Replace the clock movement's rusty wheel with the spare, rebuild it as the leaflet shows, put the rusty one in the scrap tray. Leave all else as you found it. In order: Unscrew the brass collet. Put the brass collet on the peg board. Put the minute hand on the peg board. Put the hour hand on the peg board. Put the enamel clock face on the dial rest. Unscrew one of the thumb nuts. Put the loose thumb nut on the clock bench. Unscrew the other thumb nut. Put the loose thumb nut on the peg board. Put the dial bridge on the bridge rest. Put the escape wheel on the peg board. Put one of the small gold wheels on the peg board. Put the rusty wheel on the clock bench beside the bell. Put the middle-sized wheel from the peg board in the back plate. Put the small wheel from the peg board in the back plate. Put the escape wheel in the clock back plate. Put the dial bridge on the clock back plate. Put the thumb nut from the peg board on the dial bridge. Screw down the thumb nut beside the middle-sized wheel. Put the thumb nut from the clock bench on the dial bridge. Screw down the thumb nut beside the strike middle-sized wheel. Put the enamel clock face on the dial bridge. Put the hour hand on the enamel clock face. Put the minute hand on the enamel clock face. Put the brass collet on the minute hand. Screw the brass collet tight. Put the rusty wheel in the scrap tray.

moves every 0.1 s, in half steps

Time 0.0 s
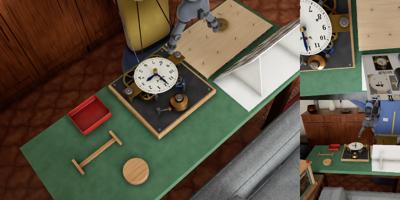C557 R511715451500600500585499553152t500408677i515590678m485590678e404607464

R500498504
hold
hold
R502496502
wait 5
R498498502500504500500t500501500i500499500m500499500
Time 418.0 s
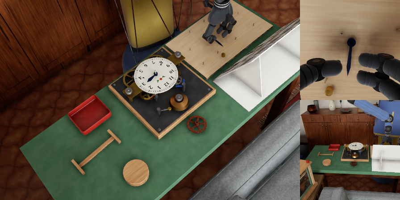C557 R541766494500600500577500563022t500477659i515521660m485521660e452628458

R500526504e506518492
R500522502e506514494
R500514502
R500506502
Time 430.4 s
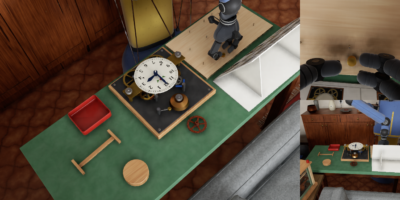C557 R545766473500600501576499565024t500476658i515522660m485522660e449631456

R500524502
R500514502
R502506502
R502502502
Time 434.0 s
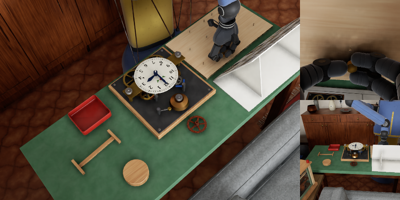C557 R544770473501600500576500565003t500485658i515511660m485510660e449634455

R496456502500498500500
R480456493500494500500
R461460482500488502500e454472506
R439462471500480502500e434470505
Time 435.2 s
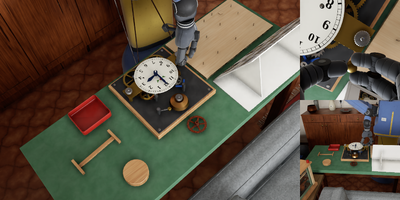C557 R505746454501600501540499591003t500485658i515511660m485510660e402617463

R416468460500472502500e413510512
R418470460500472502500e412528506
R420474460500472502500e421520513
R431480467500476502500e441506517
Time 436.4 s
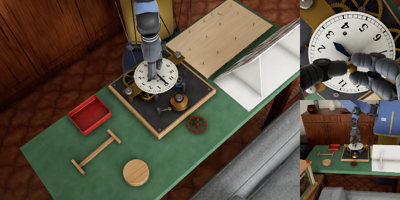C557 R475744439500600500508500600003t500485658i515511660m485510660e376624467

hold
hold
hold
R504498504
R504500504
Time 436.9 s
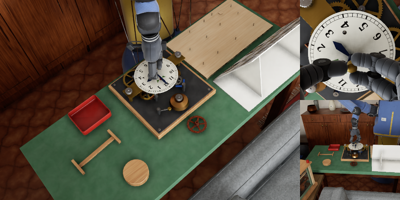C557 R475744439500600500508500600003t500485658i515511660m485510660e376624466

R502502504
R500502502
R500502502
hold
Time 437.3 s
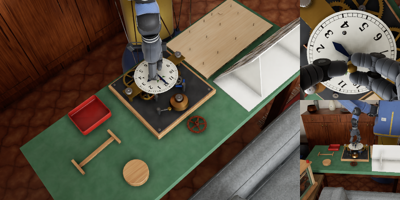C557 R475745439500600500508500600003t500485658i515511660m485510660e376624466

R502500504
R502502504
R502502502
R502502502
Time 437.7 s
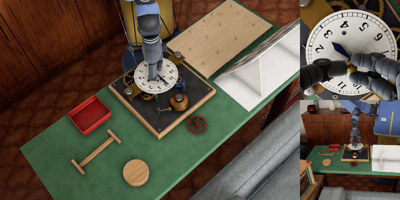C557 R476746439500600500508500600003t500485658i515511660m485510660e376625466

R502502502
R502502502
R502502502
Rm500499499
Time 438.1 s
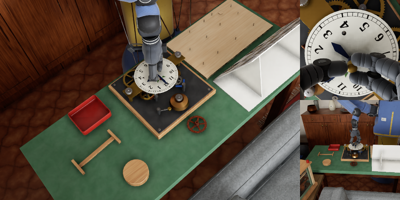C557 R476747439500600500508500600003t500485658i515511660m485510660e376625465

R502496502
Rm500498499
Rm500498499
hold
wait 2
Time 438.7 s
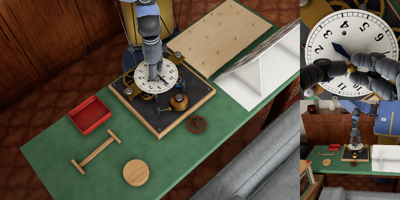C557 R476747439500600500508500600003t500485658i515511660m485510660e376625465

R500498504
Ri500498499
hold
hold
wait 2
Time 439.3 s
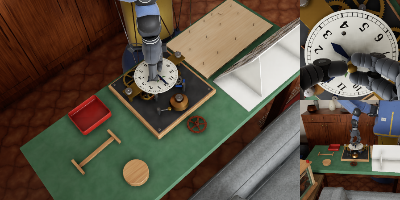C557 R475747439500600500508500600003t500485658i515511660m485510660e376625465

R500496504
hold
R500498502
R500498502
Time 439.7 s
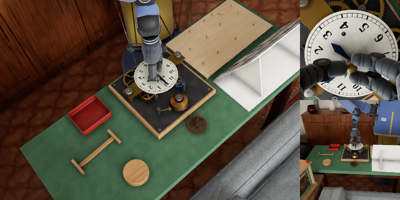C557 R475747439500600500508500600003t500485658i515511660m485510660e376625465

hold
hold
Rt500499500i500501500m500502500
Rt500495500i500507500m500508500
Rt500491501i500511500m500512500
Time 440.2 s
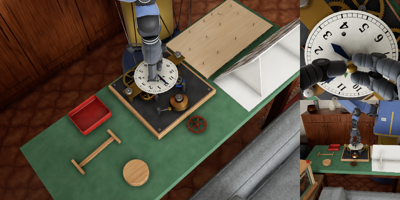C557 R475747439500600500508500600009t500483658i515514660m485514660e376625465

Rt500492500i500511500m500511500
hold
hold
Ri500501500m500501500
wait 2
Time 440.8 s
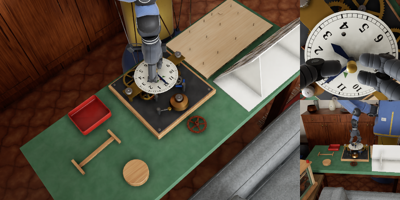C557 R475747439500600500508500600024t500476658i515523660m485523660e376625465

hold
R502484502
R502470504
R501472514
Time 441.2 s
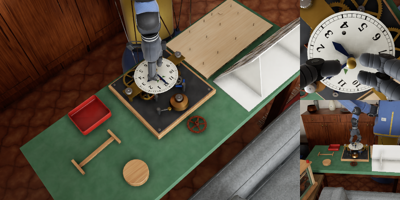C557 R475743439500600500508500600024t500476658i515523660m485523660e375624466

R501482524
R503492530
R505498530
R503500518
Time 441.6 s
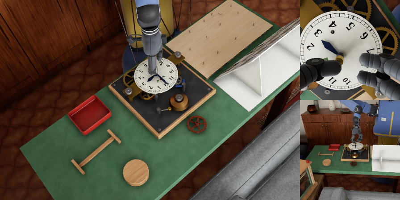C557 R476742445500600500508500600024t500476658i515523660m485523660e375623467

R502498508
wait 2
R500498502
R500500502
R502502502
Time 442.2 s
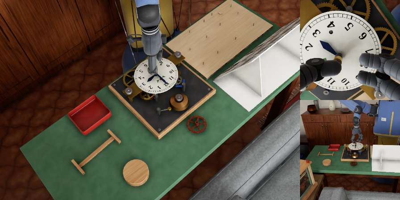C557 R476743445500600500508500600024t500476658i515523660m485523660e374624467

R502504504
R502504504
R500502502
R500502502
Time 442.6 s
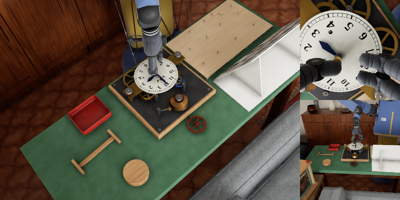C557 R476744445500600500508500600024t500476658i515523660m485523660e375624467

R500504502
R500506504t500500501
R502508504
R502508504t500499502e502504498
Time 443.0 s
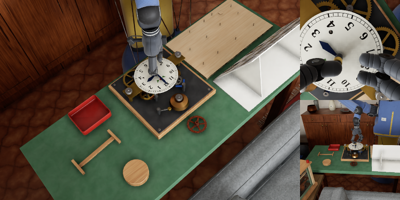C557 R476744445500600499508501600023t500477657i515523660m485523660e375624466

R500510504t500499503
R500512506
R500514506t500498504
R500516506t500498504
R500518506t500498505
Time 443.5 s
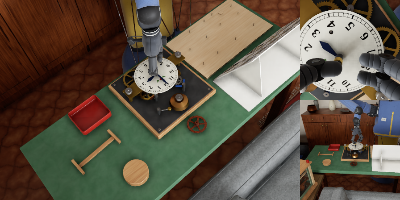C557 R476745445500600499508501600023t500477656i515523660m485523660e375624467

R500498504502500500500
Rt500497506
hold
Rt500497504
hold
Rt500497503
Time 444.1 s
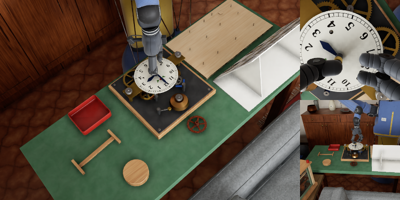C557 R476744445500600499508501600023t500477659i515523660m485523660e375624467

R500502502504500500500t500496503
R498496492
R499492480
R499500474
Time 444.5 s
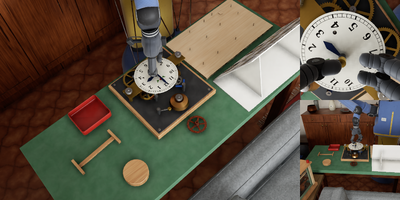C557 R475743443500600500508500600025t500475661i515523660m485523660e375624467

R499512478t500499499
R500524490t500502497
R500524498
R500512502t500502498
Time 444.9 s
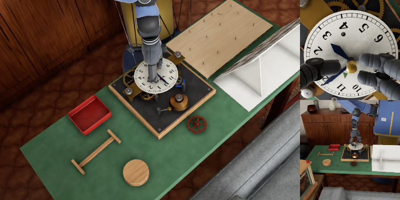C557 R475747439500600501508499600026t500475660i515523660m485523660e375627465

R502502504
R502498504
hold
Rt500505500i500495500m500495500
hold
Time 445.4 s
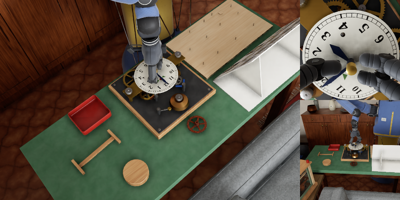C557 R475749439500600501508499600023t500476659i515522660m485522660e375627465

Ri500495500m500495500
Rt500503500i500495500m500495500
Rt500503500i500495500m500495500
Rt500503500i500495500m500495500
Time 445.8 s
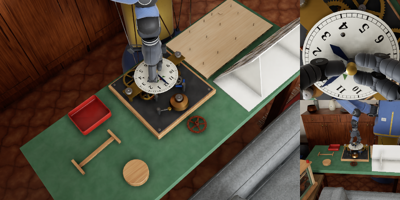C557 R475749439500600501508499600012t500481659i515516660m485516660e375627465

Rt500504500i500495500m500495500
Rt500504500i500495500m500495500
Rt500500499i500495500m500495500
Ri500495500m500500499
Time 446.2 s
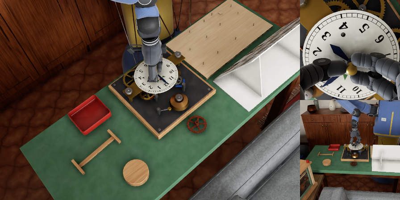C557 R475749439500600501508499600004t500484659i515510660m485511661e375627465

Rt500502498i500500499m500499499
Rt500505498i500500499m500498498
Rt500507497i500499498m500496498
hold
Ri500497499m500495498
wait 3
R502494504
R502492504
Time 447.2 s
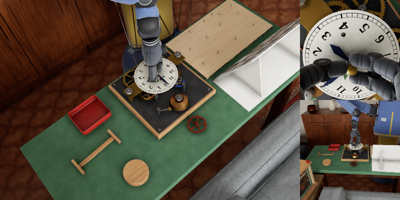C557 R475749439500600501508499600001t500486658i515508659m485510660e375627465

R502490504
R500488504e500494504
hold
Rt500506498i500498499m500494497
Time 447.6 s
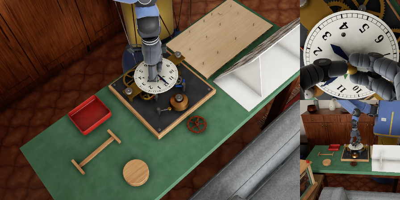C557 R475748439500600501508499600001t500486659i515508660m485510661e376626465

R502492504
hold
hold
R502496502
hold
R500496504
hold
R502498502
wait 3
Rt500505497i500497498m500495497
Rt500502498i500499499m500498498
Rt500499500i500501500m500501500
Rt500498500i500502500m500502500
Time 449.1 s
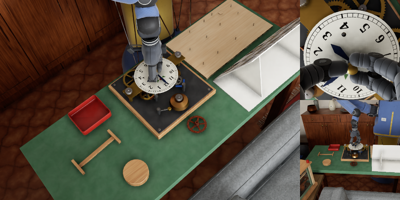C557 R475748439500600500508499600003t500485659i515509659m485512661e376627465

Rt500497500i500503500m500503500
Rt500496500i500504500m500504500
Rt500492500i500512501m500510500
Ri500515500m500512499
Ri500513500m500508499
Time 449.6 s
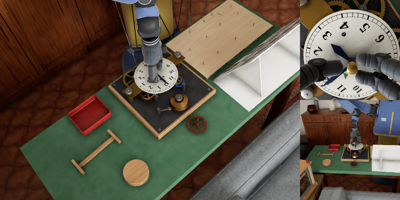C557 R475748439500600500508499600018t500478659i515518660m485520661e376627465

R500496502i500505500m500503499
hold
hold
Ri500499500
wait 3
R502476504
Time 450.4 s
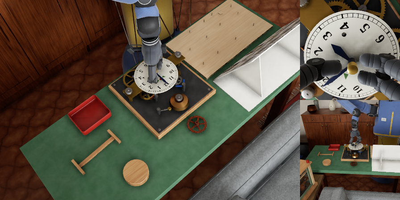C557 R475748439500600500508499600024t500476659i515523660m485523660e376626465

R500458504500498500500
R496460500500486500500
R492474494500468500500
R486486489500444502500e496488510
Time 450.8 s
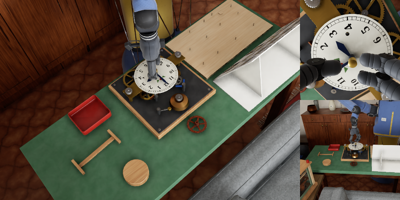C557 R474741438501600500500500600024t500476659i515523660m485523660e374624468

R483494485500424502500e496486510
R485498485500420500500e494492508
R485504487500428500500e492498504
R488516491498454500500e494510496
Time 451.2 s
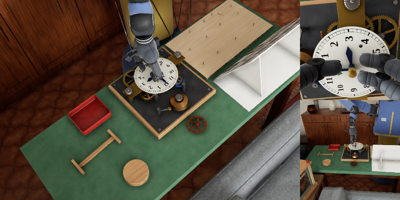C557 R470741435500600501442499582024t500476659i515523660m485523660e373621470

R494526496498480500500e491534484
R498532500500494500500e487550475
R500532502e493542480
R500526502
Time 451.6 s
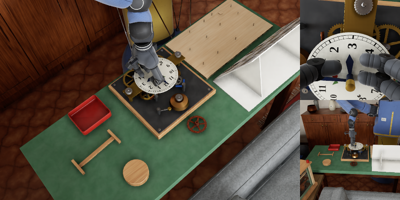C557 R469748433500600501435499576024t500476659i515523660m485523660e372628466

R502516504
R502506504
hold
hold
hold
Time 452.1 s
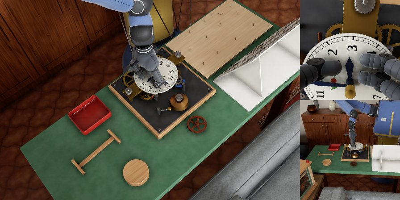C557 R469751434500600501435499576024t500476659i515523660m485523660e372630465

R500498504t500505499i500495500m500495500
R498498506
R498498508m500495500
R498498508t500499500i500499500m500499500
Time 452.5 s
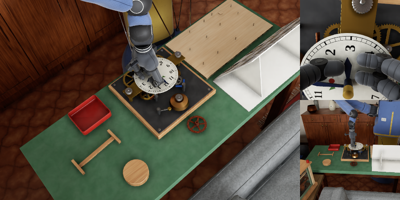C557 R469751434500600501435500576015t500481658i515519660m485518660e371630465

Rt500501499i500499499m500499499
Rt500498500i500500501m500499500
Rt500501499i500498499m500498499
Rt500501501i500499501m500499501
Rt500502500i500499500m500499500
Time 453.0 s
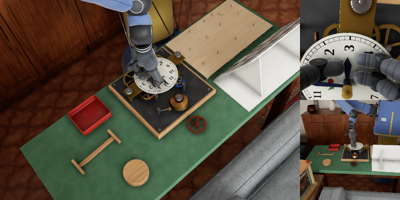C557 R468751435500600501435500576014t500480658i515518659m485517659e371630465

Rt500504499i500497499m500498499
Rt500501500i500499500m500499500
Rt500502499i500497499m500497499
R500494502t500496501i500504501m500504501
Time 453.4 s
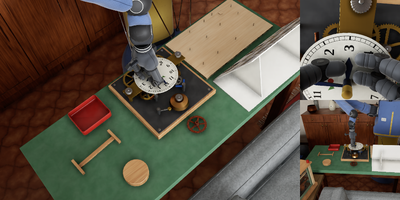C557 R468751435500600501435499576010t500483658i515516659m485515659e371630465

R500480502
R502466502i500504501m500504501
R502452502
R504446500500498500500
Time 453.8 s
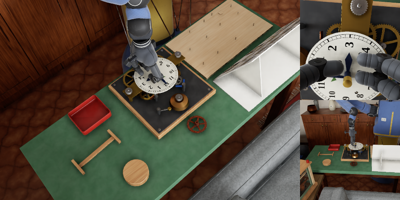C557 R468745434500600500435500576018t500479658i515519660m485519660e370628467

R512456493500492500500
R525476481500484502500e530482495
R544498466500468502500e555486484
R560514453500454500500e573496473
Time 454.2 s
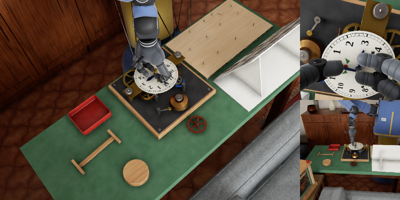C557 R474740430500600501425499566018t500479658i515519660m485519660e377623467

R569522443500442500500e581502470
R573524437498436498500e586510468
R575528435498434498500e580534459
R575530435498432498500e584538460
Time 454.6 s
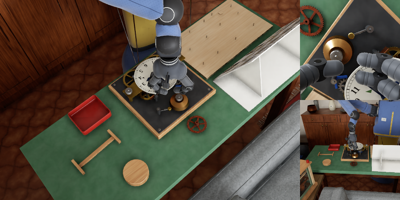C557 R491747414499600502402499519018t500479658i515520660m485519660e396625459

R575536437498434498500e587532468
R573540441496438498500e582548466
R566550447496444498500e576554467
R558554450498450498500e573548473
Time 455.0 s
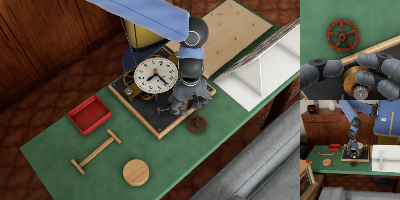C557 R505756402499600501403500478018t500479658i515520660m485519660e415634453

R546544462498462500500e553548478
R531532475496474500500e531550479
R515516489496486498500e511534486
Re502516494
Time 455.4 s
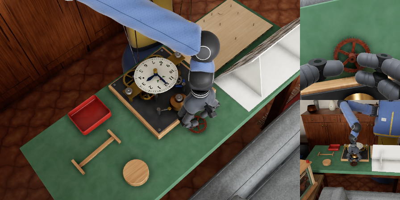C557 R512764395500600500410500457018t500479658i515520660m485519660e423642449

hold
R502496504
R502498502500500500500
hold
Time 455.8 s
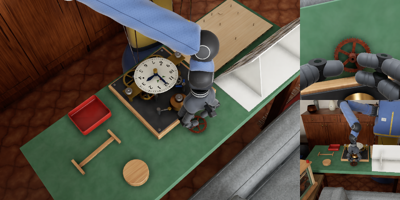C557 R512763395500600500410500457018t500479658i515520660m485519660e423642449

R502506502
R502522502
R502530500
R502530500
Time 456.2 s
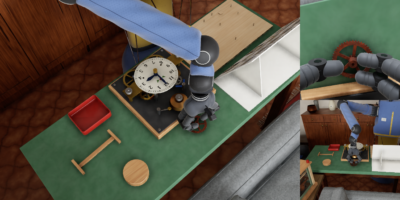C557 R513769395500600500410500457018t500479658i515520660m485519660e424644448

R502522502
R500510504
R500502504
R500500502
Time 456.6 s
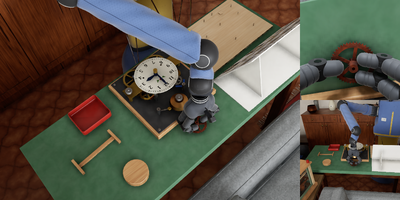C557 R513772395500600500410500457018t500479658i515520660m485519660e424647447

hold
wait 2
Rt500506500i500495500m500495500
hold
Rt500506500i500495500m500495500
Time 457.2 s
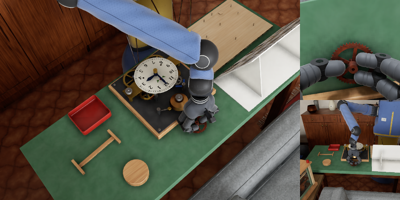C557 R513772395500600500410500457014t500481658i515518660m485517660e424647447

Rt500504500i500495500m500495500
Rt500503500i500495500m500495500
Rt500503500i500495500m500495500
Rt500503500i500495500m500495500
